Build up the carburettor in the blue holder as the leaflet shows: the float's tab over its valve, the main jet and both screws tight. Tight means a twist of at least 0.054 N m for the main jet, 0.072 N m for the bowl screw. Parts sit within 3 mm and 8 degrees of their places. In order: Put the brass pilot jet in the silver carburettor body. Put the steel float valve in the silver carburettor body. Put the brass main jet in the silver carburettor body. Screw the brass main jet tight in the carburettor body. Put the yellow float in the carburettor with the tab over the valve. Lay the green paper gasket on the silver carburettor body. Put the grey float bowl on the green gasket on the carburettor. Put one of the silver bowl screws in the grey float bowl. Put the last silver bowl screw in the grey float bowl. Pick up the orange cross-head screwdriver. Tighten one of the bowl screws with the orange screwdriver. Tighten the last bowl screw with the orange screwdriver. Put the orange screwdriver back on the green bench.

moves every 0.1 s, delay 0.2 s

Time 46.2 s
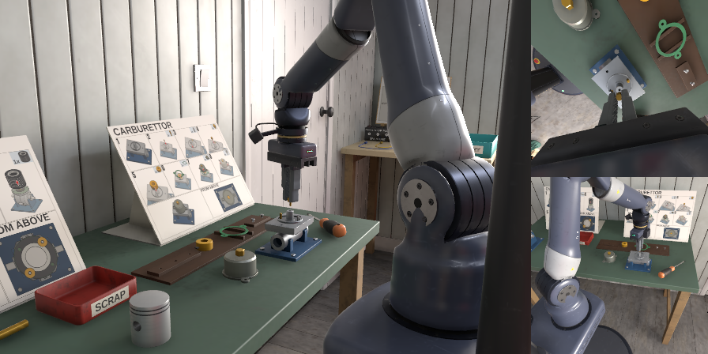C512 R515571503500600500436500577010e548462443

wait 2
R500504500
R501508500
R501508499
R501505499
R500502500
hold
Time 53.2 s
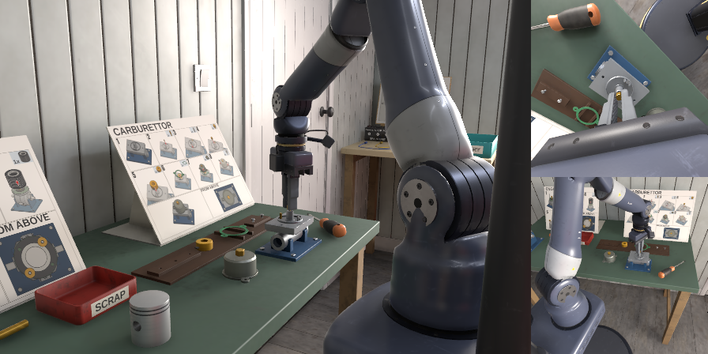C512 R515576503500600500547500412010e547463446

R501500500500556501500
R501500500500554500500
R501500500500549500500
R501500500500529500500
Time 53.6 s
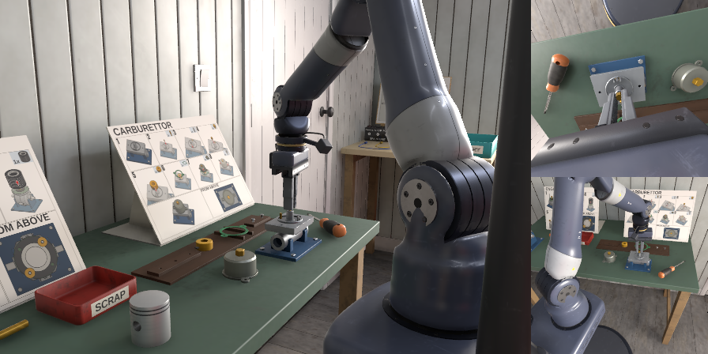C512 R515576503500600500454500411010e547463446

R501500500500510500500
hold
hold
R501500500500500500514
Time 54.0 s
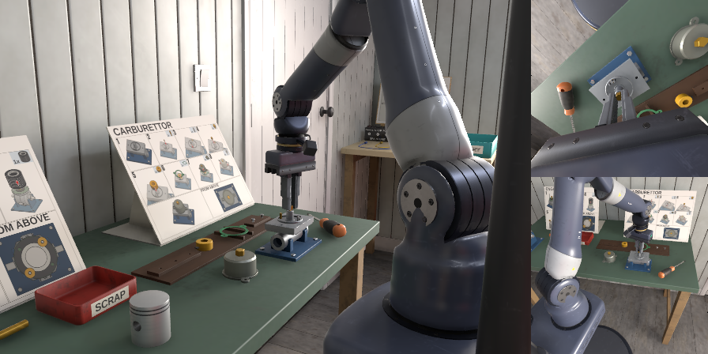C512 R515576503500600500425500434010e547463446

R501500500500500500508
hold
hold
R500500500500496500500
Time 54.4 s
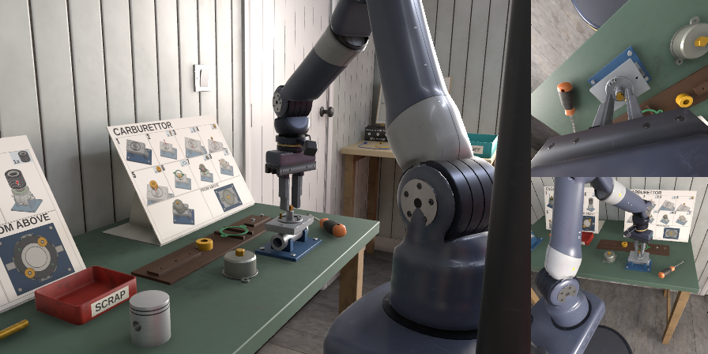C512 R515576503500600500425500434023e547463446

R500500500500478500500
R501499500500458500500
R501499500500447500500
R500500499500443500500
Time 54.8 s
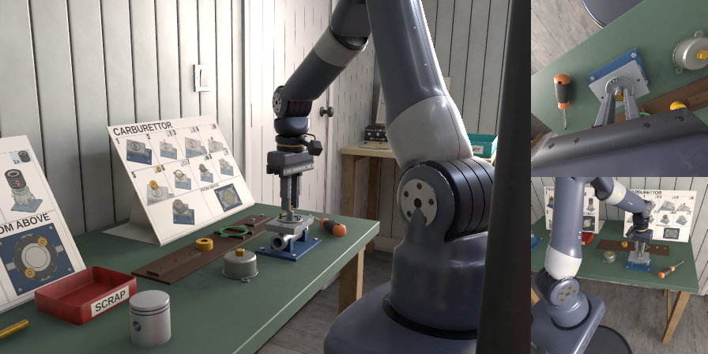C512 R515576503500600500443500418018e547463446

R500500499501442500500
R501500500501442500500
R501499500500442499500
R500499500500441499500
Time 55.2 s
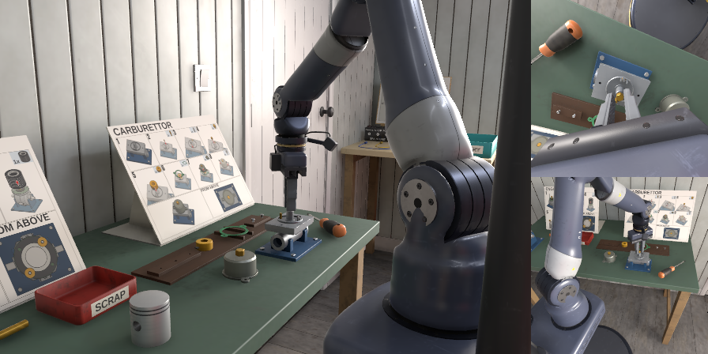C512 R515576503500600500525500403018e547463446

R500500500500442500500
R501500500500443500500
R501500499500441500500
R500499499501441500500
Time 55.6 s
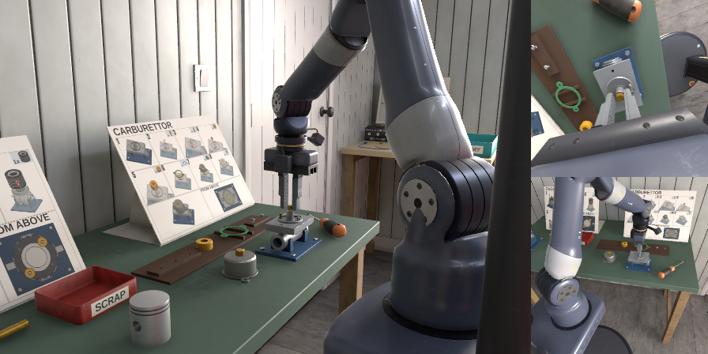C512 R515576503500600500591500458018e547463446

R500499500501442500500
R501500500500442499500
R501500500500441499500
R500499500500441500500
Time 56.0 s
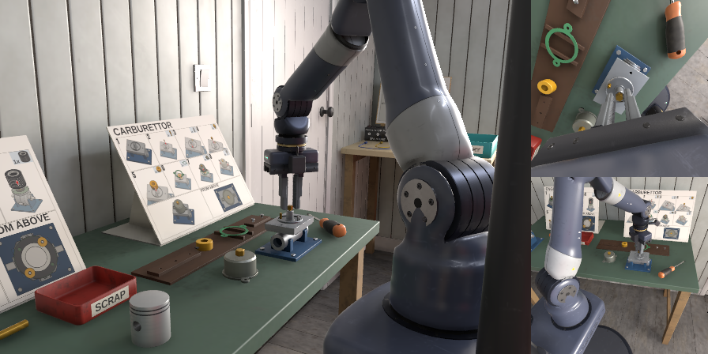C512 R515576503500600500590500544018e547463446

R500499500501442500500
R501500500501442500500
R501500499500442499500
R500500499500441499500
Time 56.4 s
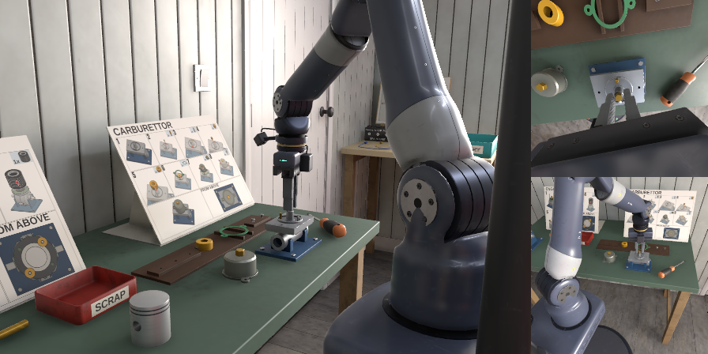C512 R515576503500600501523500597018e547463446

R500499500500441500500
R500499500500443500500
R501500500501444500500
R501500499501449500500
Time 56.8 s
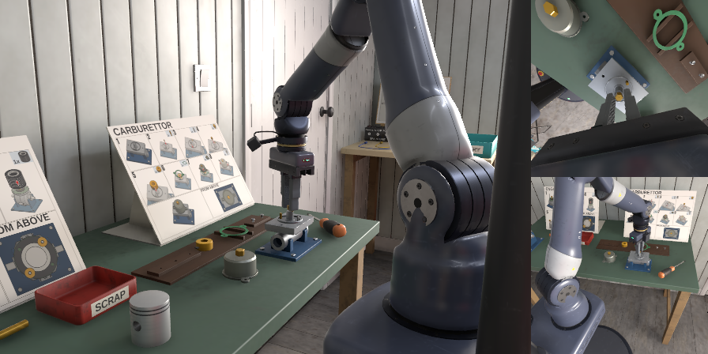C512 R515576503500600500439500579018e547463446

R501499499500469500500
hold
R500500500500499500500
hold
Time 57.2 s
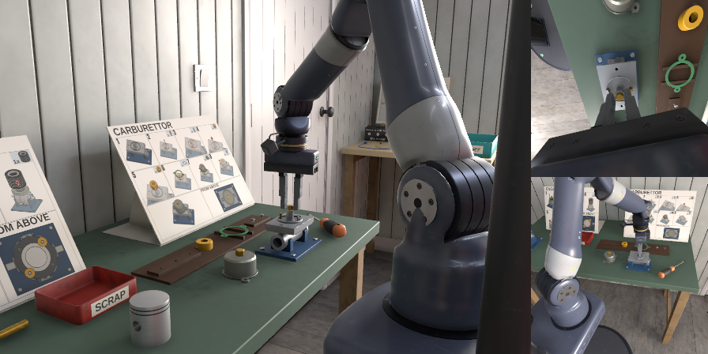C512 R515576503500600500405500532018e547463446

hold
hold
R501499500500500500481
hold
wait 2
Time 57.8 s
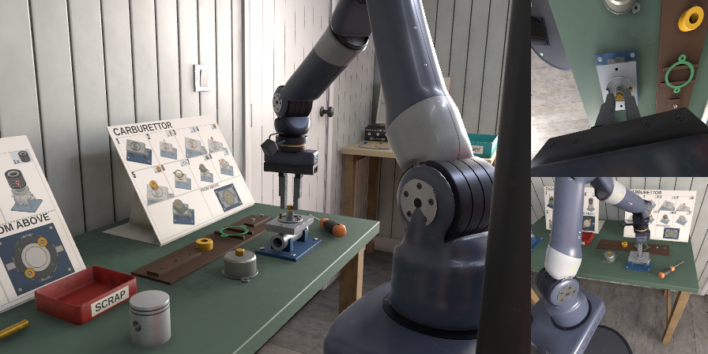C512 R515576503500600500405500531018e547463446

R500500500500512500500
R500500500500533500500
R500500500500549500500
R500500500500556501500
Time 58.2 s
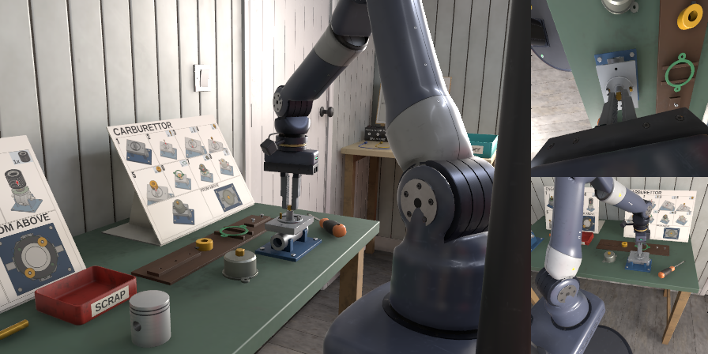C512 R515576503500600500408500538010e547463446

R500500500500558501500
R500500500500558501500
R500500500500558501500
R500500500500558501500
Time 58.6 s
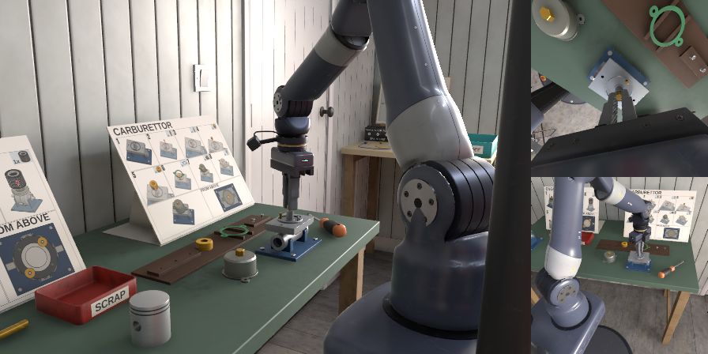C512 R515576503500600500453500588010e547463446

R500500501500558501500
R500500501500558501500
R500500501500559501500
R500500501500558501500
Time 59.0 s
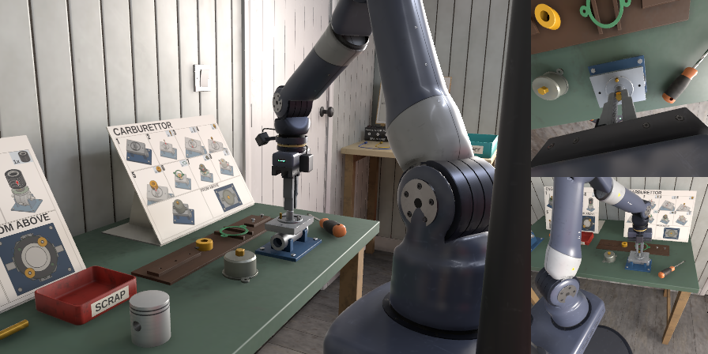C512 R515576503500600501539499592010e547463446

R500500501500558501500
R501500501500558501500
R501500501500558501500
R501500501500558501500
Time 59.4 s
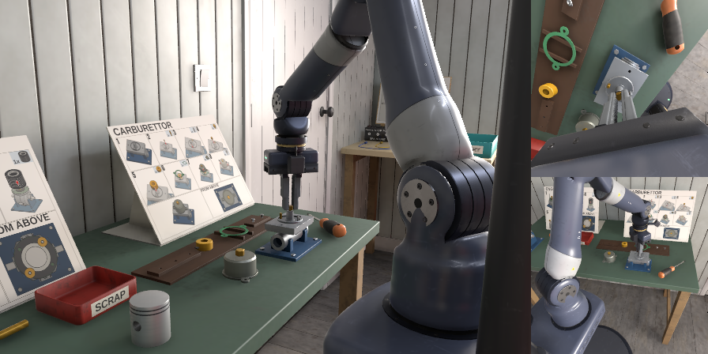C512 R515576503501600500599499517010e547463446

R501500501500558500500
R501500501500559500500
R501500501500559501500
R502500501500558501500
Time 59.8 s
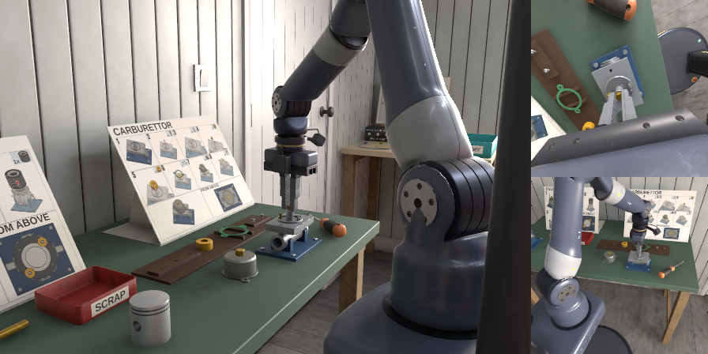C512 R515576503501600500576499435010e547463446

R502500501500558501500
R502500501500558500500
R502500500500557500500
R502500500500554500500
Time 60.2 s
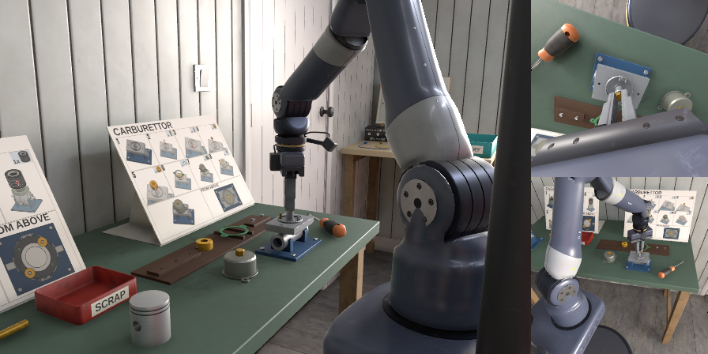C512 R515576503500600500497500400010e547463446

R502500500499542500500
R502500500500519500500
hold
R502500500500500500500
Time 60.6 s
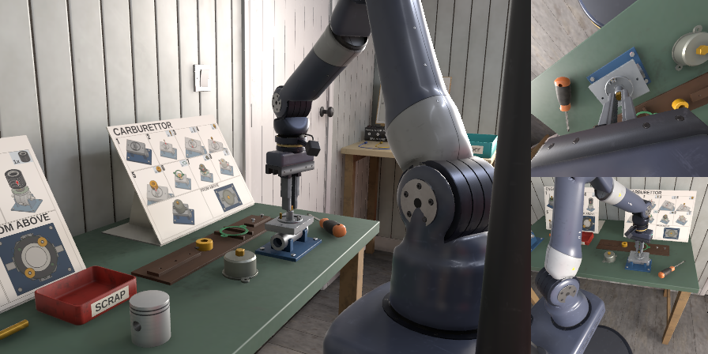C512 R515576503500600500428500431010e547463446

hold
R502500500500500500514
R502500500500500500508
hold
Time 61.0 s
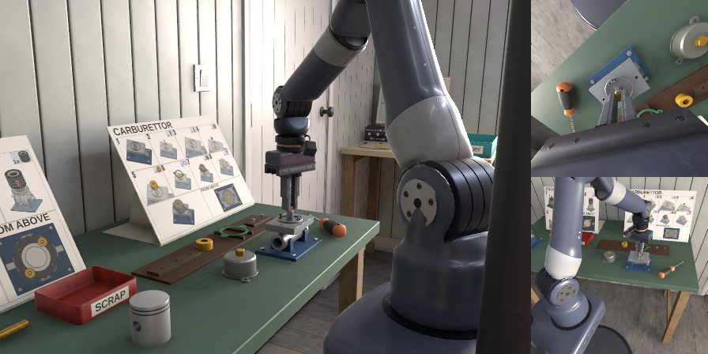C512 R515576503500600500425500434012e547463446

R500500499500499500500
R500499499500487500500
R500499500500467500500
R501499500500451500500
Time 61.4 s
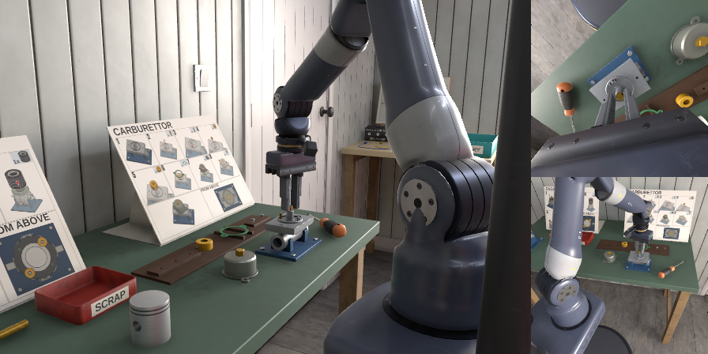C512 R515576503500600500427500432018e547463446

R501500499500444499500
R501500499501443499500
R500500500501442500500
R500499500500442500500
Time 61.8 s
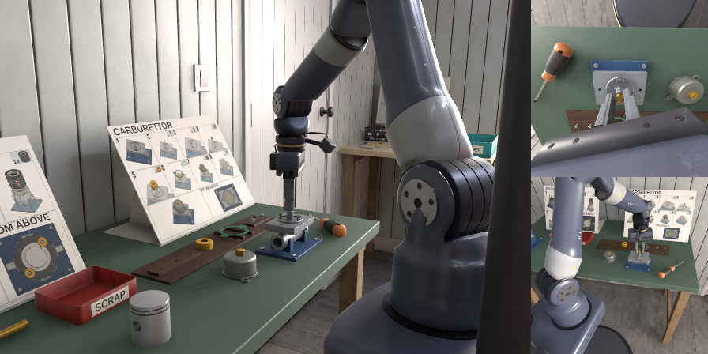C512 R515576503501600500492500400018e547463446

R500499500500442500500
R501500500500442500500
R501500500500442500500
R500500500500441499500
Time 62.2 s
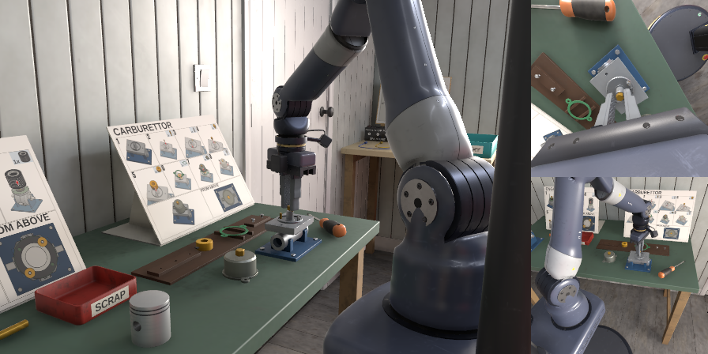C512 R515576503500600500572500431018e547463446

R500499499501441499500
R501499499501442500500
R501500500500443500500
R500500500500442499500
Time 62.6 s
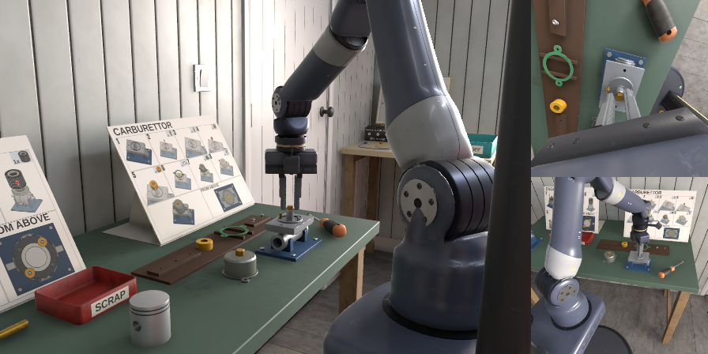C512 R515576503500600501599499513018e547463446

R500500500500442499500
R501499500500442500500
R501499500500441500500
R500500499501442500500
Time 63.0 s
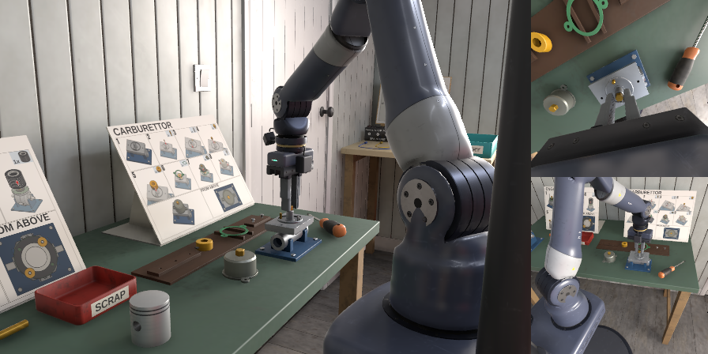C512 R515576503500600500553500585018e547463446

R500500499501441500500
R500499500500442500500
R501499500500442499500
R501500500501443499500
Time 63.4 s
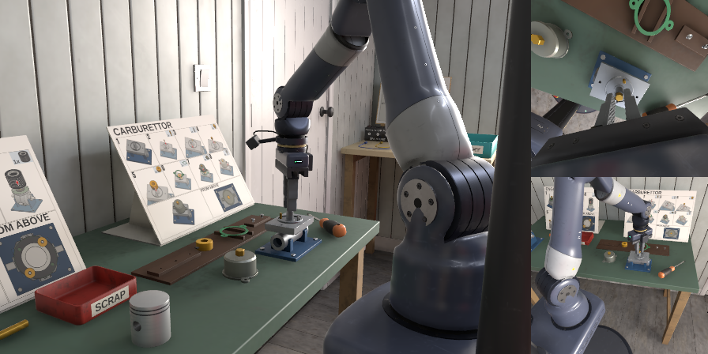C512 R515576503499600500468500595018e547463446

R500500499501446500500
R500500500500459500500
R501499500500480500500
hold
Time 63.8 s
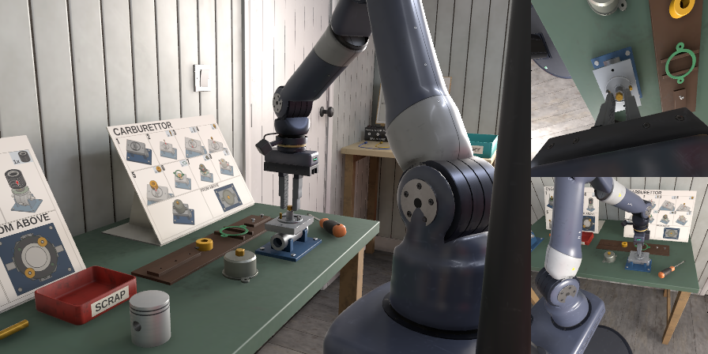C512 R515576503500600500409500540018e547463446

hold
hold
R500500500500501500481
hold
R500500499500500500500
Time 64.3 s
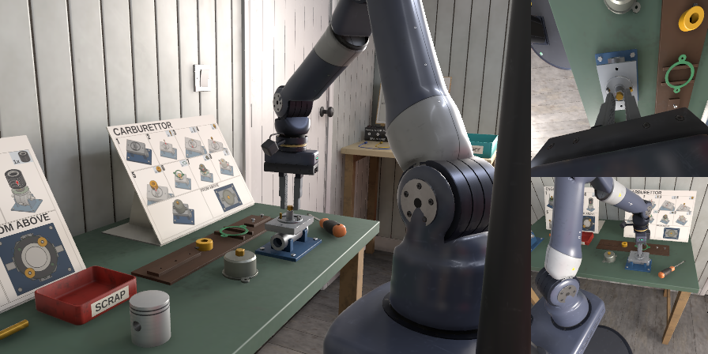C512 R515576503500600500405500531018e547463446

hold
R500500499500512500500
R500500499500533500500
R500500500500548501500
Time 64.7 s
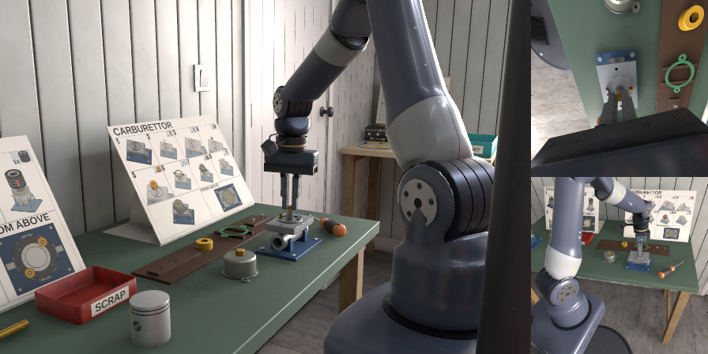C512 R515576503500600500405500532010e547463446

R500500500500556501500
R500500500500558501500
R500500500500558501500
R500500500500558501500
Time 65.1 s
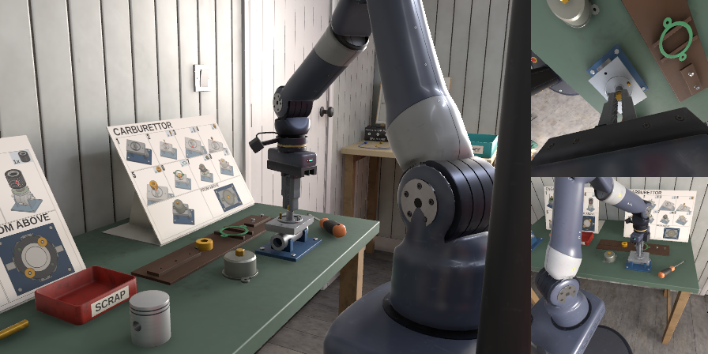C512 R515576503500600500444500583010e547463446

R500500500500559501500
R500500501500558501500
R500500501500558501500
R500500501500559501500
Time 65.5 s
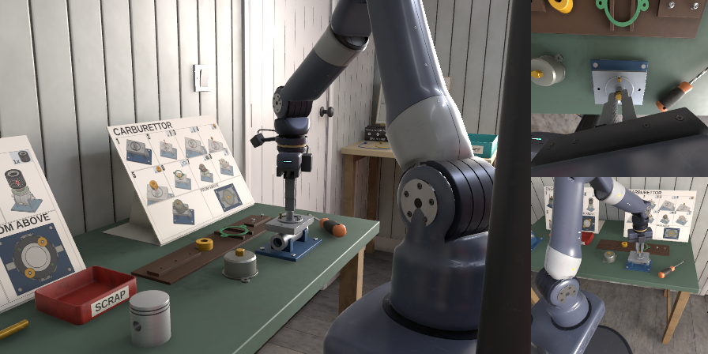C512 R515576503500600500529499596010e547463446

R500500501500558501500
R500500501500558501500
R500500502500558501500
R501500502500559501500
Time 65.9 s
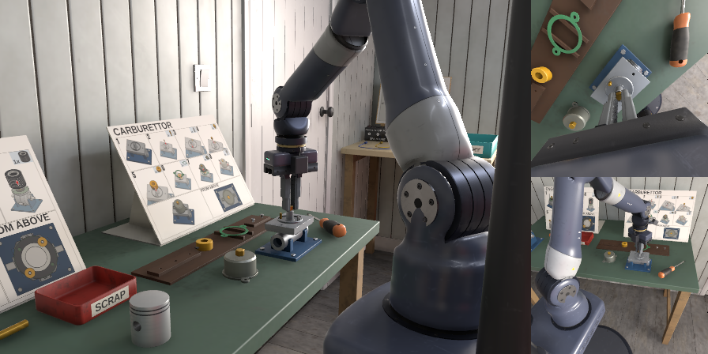C512 R515576503501600500588499548010e547463446

R501500502500558501500
R501500502500559500500
R501500501500558500500
R502500501501558500500
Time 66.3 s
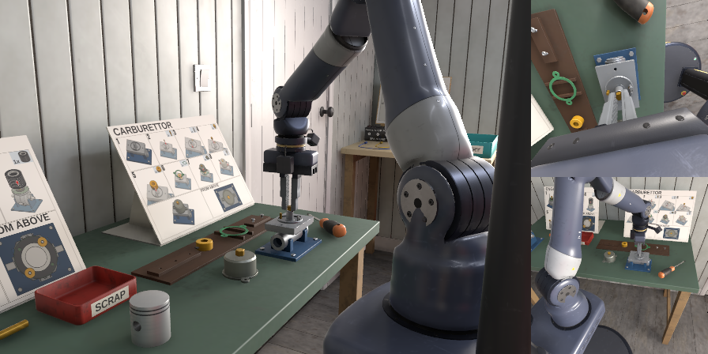C512 R515576503500600499588500453010e547463446

R502500501500559500500
R502500501500558500500
R502500501500558500500
R502500500500557500500
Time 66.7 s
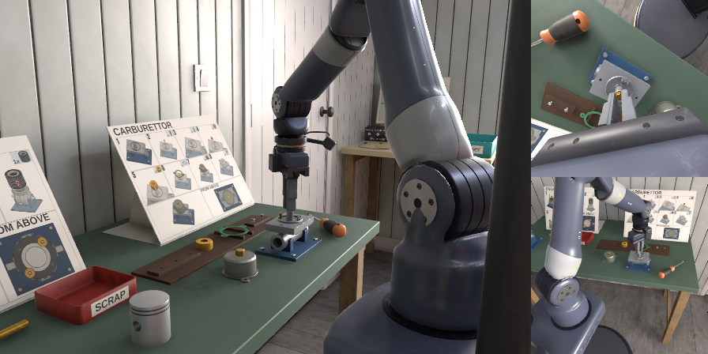C512 R515576503500600500530499404010e547463446

R502500500500555500500
R502500500500541500500
R502500500500519500500
hold
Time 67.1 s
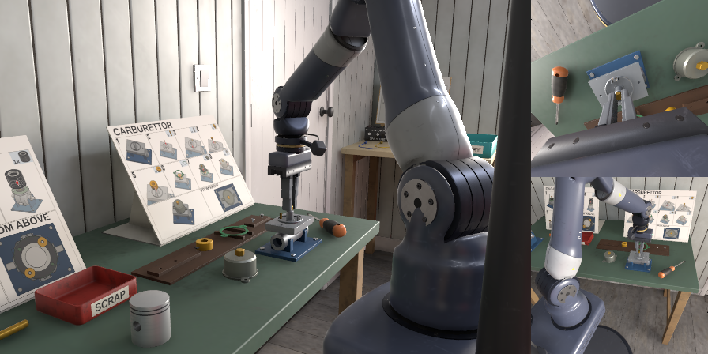C512 R515576503500600500437500422010e547463446

hold
R502500500500500500514
R502500500500500500508
hold
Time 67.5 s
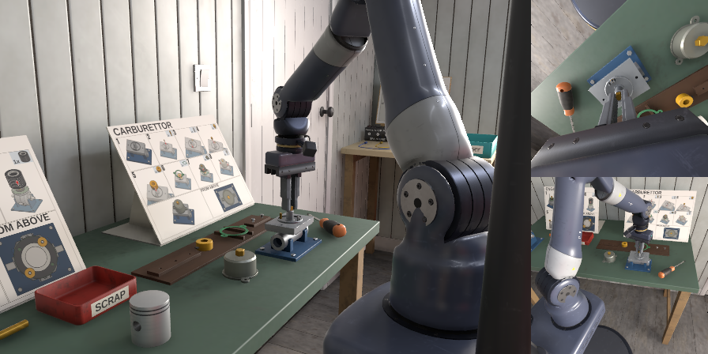C512 R515576503500600500425500434010e547463446

R500499499500499500500
R500499499500496500500
R500499500500478500500
R501500500500457500500
